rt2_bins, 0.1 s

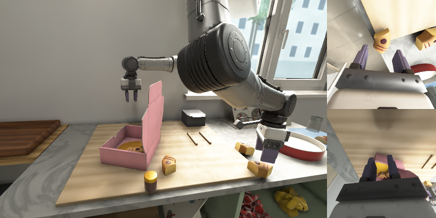R 406 80 193, 0 0 -100, -59 -81 0, 30. L -201 74 97, -1 0 -100, 23 -97 0, 62. Base. Camera -143 639 378, 51 -81 -29, -84 -54 3

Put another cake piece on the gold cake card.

0 128 128 128 128 128 128 175 128 128 118 128 128 129 94 128 128 128
